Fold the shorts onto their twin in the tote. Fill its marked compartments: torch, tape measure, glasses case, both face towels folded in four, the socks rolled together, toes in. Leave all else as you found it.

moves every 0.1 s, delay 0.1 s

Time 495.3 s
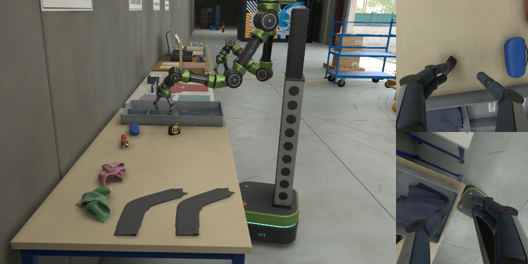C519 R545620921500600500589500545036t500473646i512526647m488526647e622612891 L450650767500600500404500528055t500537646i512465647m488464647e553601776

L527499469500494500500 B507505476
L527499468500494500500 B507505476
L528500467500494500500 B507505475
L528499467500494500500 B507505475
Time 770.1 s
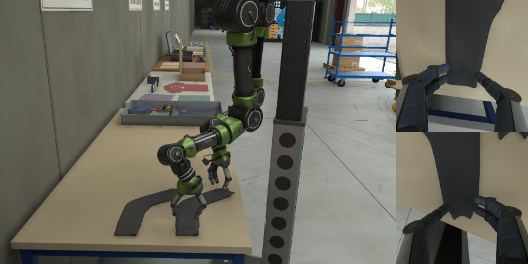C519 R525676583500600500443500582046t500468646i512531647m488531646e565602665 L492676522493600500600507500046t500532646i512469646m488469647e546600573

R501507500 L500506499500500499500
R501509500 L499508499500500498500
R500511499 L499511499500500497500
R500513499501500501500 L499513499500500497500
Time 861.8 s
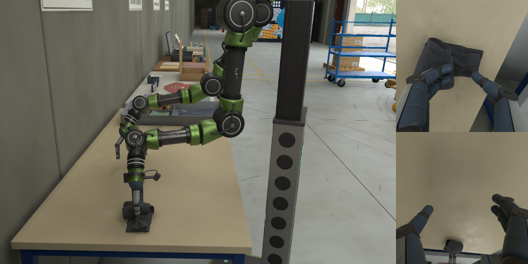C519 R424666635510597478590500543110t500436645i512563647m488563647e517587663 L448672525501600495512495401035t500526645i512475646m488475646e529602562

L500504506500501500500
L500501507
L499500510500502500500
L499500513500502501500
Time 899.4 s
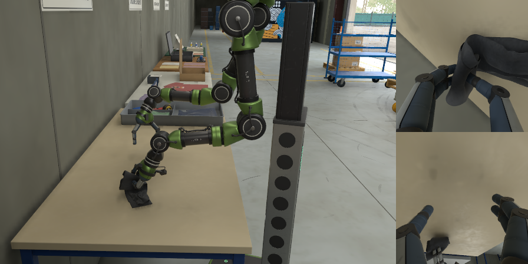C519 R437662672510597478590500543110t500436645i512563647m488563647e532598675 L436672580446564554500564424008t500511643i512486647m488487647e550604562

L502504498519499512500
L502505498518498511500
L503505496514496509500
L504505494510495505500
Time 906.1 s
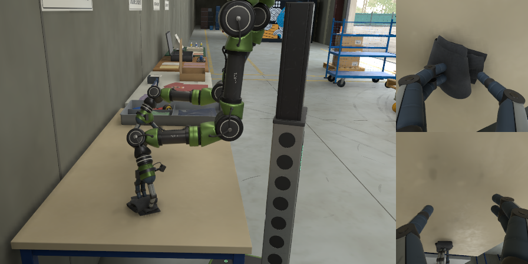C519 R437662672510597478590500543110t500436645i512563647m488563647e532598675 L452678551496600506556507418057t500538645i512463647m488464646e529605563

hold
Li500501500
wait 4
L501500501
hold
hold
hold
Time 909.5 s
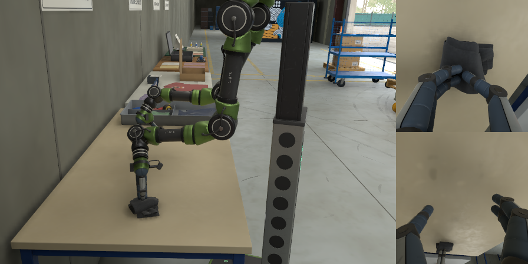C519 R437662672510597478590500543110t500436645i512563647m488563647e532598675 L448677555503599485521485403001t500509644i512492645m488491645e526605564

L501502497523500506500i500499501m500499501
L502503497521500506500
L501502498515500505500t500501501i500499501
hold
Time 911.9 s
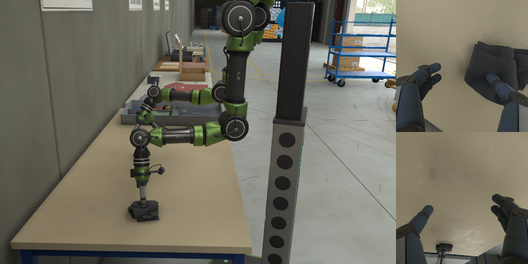C519 R437662672510597478590500543110t500436645i512563647m488563647e532598675 L447675558493594534518534408085t500555645i512453647m488453647e533605563

L500502506495500499500t500497500
L500502506494500498500t500495500
L500502506492500498500t500495500
L500503507491500497500t500495500
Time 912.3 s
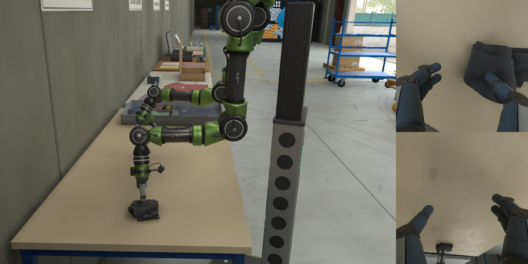C519 R437662672510597478590500543110t500436645i512563647m488563647e532598675 L447676559494596527518528406082t500552645i512453647m488453647e533605563

L499503507489500497500t500496500
L499504507487500497500t500497500
L499505507485500497500t500498500
L500507506482500496500t500498500
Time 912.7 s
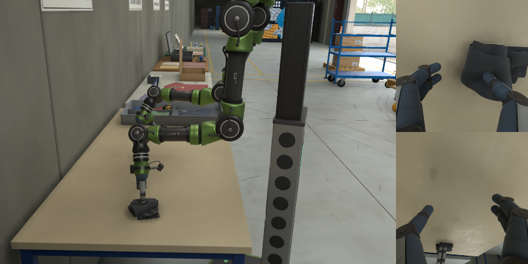C519 R437662672510597478590500543110t500436645i512563647m488563647e532598675 L447677561497599514519515403078t500548645i512453647m488453647e531605563

L500508506481500495500
L500508504481500495500
L500507503482500496500
L500506502483500496500
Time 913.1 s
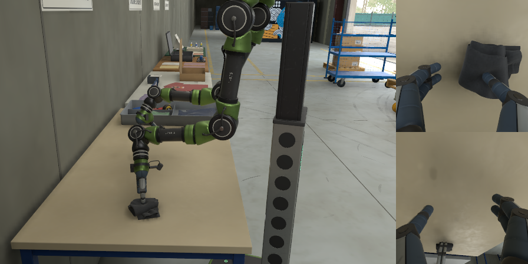C519 R437662672510597478590500543110t500436645i512563647m488563647e532598675 L447680563501600493519493402077t500547645i512453647m488453647e525605564

L500505501486500497500
L500504501491500498500t500500501
L501502500495500499500
hold
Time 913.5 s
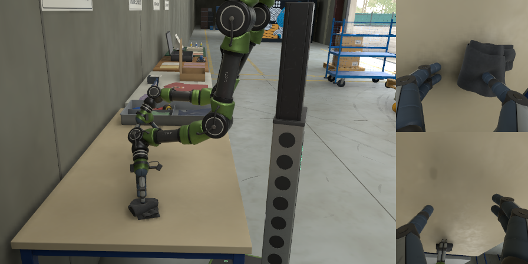C519 R437662672510597478590500543110t500436645i512563647m488563647e532598675 L446681563504597478519477404077t500547646i512453647m488453647e520604567

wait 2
Lt500501500
hold
L501498500495500499500t500501499
L501496500489500497500
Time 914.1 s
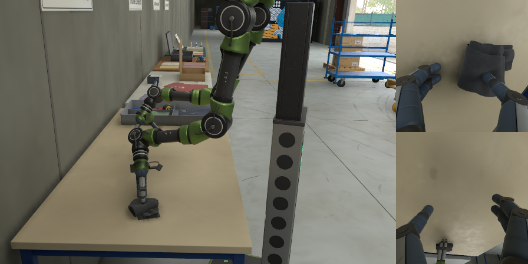C519 R437662672510597478590500543110t500436645i512563647m488563647e532598675 L447682563504597476518476405077t500548646i512453647m488453647e519604567

L501494500483500496500
L501493498481500495500
L502494494485500496500
L504496490
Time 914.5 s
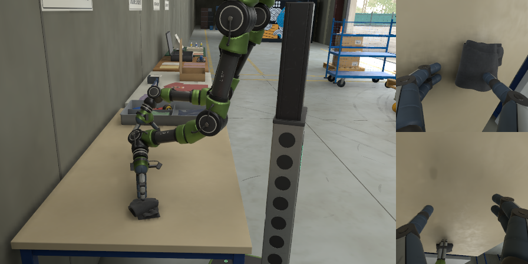C519 R437662672510597478590500543110t500436645i512563647m488563647e532598675 L447680562508591459517459411078t500548645i512453647m488453647e514603570

L504499488500500500500
L505502488508500502500
L503504490513500504500
L503505493515500504500
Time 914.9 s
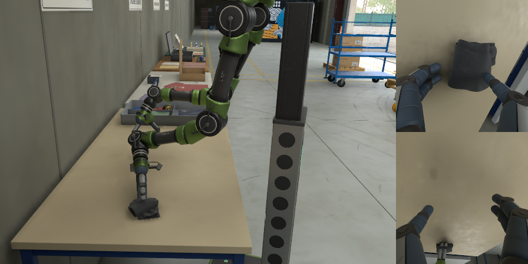C519 R437662672510597478590500543110t500436645i512563647m488563647e532598675 L448680558508591460517459411078t500548645i512453647m488453647e515604569

L501504496514500504500
L501504498511500503500
L501502500507500502500
hold
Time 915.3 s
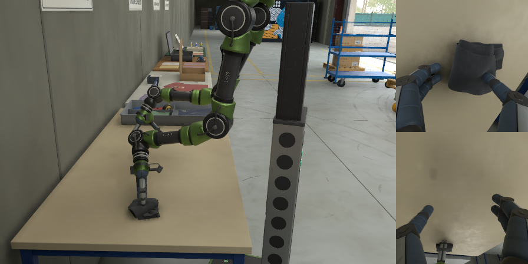C519 R437662672510597478590500543110t500436645i512563647m488563647e532598675 L448681557505596474518473405078t500548645i512453647m488454647e520605566

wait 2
Lt500499501
L501500499t500492501i500507500m500507500
L501500498499500500500t500488500i500512500m500511500
L501500497t500489500i500512500m500512500
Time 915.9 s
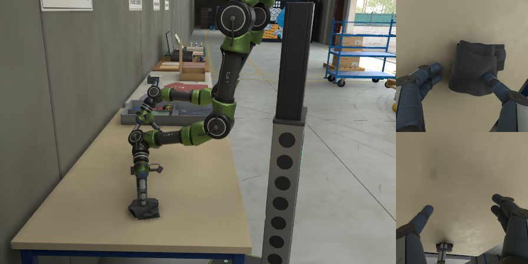C519 R437662672510597478590500543110t500436645i512563647m488563647e532598675 L448682557505597476518475405075t500547646i512455647m488455647e521605566

L501500496498500500500t500488500i500512500m500512500
L502500496497500499500t500488500i500512500m500512500
L502500496497500499500t500488500i500512500m500513500
L502500497497500499500t500487500i500513500m500513500
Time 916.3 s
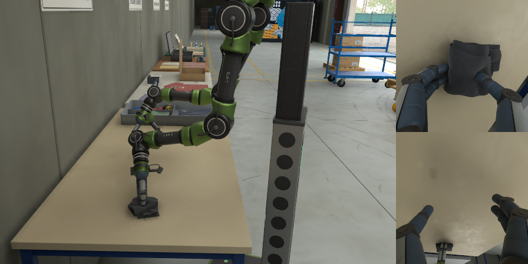C519 R437662672510597478590500543110t500436645i512563647m488563647e532598675 L448682556505596474518473405046t500533646i512469647m488469647e521605566

L502500497497500499500t500487500i500513500m500513500
L502500496496500499500t500486499i500513499m500513499
L502500496496500499500t500492497i500505498m500506498
L502501496495500499500t500481492i500514495m500514495
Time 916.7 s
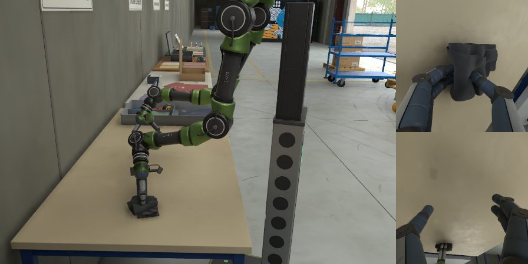C519 R437662672510597478590500543110t500436645i512563647m488563647e532598675 L448682555506595470518469407020t500521647i512483647m488483647e520605566

L502501496495500499500t500472486i500521491m500521491
L502501496495500499500t500471485i500523490m500523490
L502501496494500499500
L502500496494500499500
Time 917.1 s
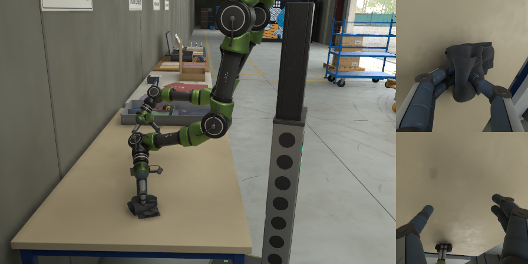C519 R437662672510597478590500543110t500436645i512563647m488563647e532598675 L448682554507593465518464408010t500515644i512487645m488488646e519604567

L502500496493500498500
L502500496492500498500
L502501496491500498500
L502501496492500498500
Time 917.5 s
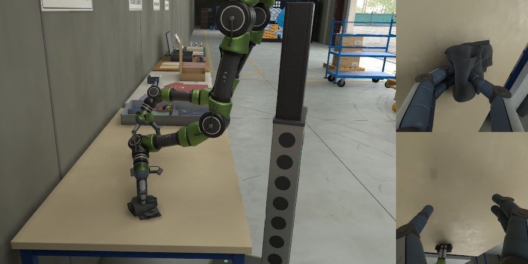C519 R437662672510597478590500543110t500436645i512563647m488563647e532598675 L449682552508590458517457411010t500515644i512487645m488488646e516604568

L502500496494500499500
hold
L502499498
hold
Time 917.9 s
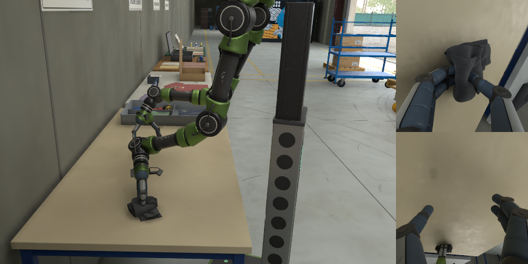C519 R437662672510597478590500543110t500436645i512563647m488563647e532598675 L449682551509587451517450415010t500515644i512488645m488488646e514603569

L501499499
hold
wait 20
R501497500 L501497500502500501500
R501496500 L501494500504500502500
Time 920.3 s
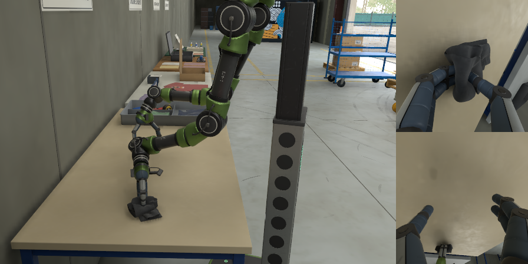C519 R437662672510597478590500543110t500436645i512563647m488563647e532598675 L449682551509587451517450415010t500515644i512488645m488488646e514604569

R502493500 L502490500508500504500
R503491500 L502487500511500505500
R503488500 L502483500514500506500
R503486500 L501478500516500507500
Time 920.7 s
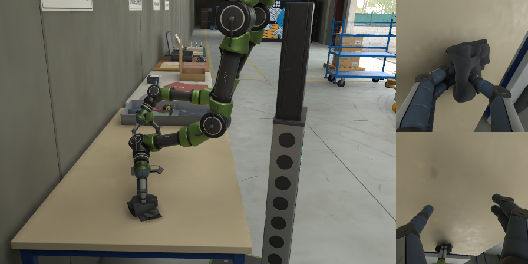C519 R437660672510597478590500543110t500436645i512563647m488563647e532599674 L449679551507590458518457412010t500515644i512488645m488488646e519604567

R504481500 L499470498516500508500
R505477500 L497463497515500508500
R506473500 L493459495514500507500
R506472500 L490457493514500507500
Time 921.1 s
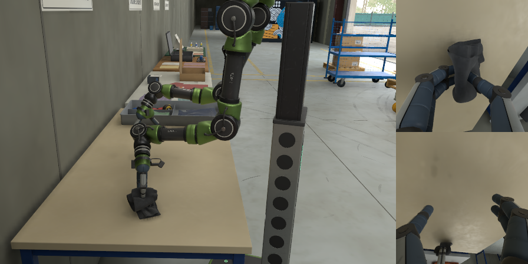C519 R438655672510597479590500543110t500436645i512563647m488563647e533599674 L449671551500597475521475405009t500514644i512487646m488488646e528605563

R507473500 L486458491514500507500
R507473500 L483458489513500507500
R508473500 L479459487510501505500
R508472500 L475458485507501503500
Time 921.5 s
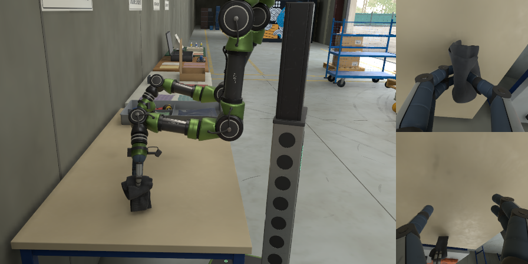C519 R440646672510597478590500543110t500436645i512563647m488563647e535600674 L444657549493599491522493403009t500513643i512487646m488487646e530605563

R508473500 L471459482504502502500
R508473501 L468461479502502501500
R508475501 L465464476501503501500t500476487
R508477500 L463467474
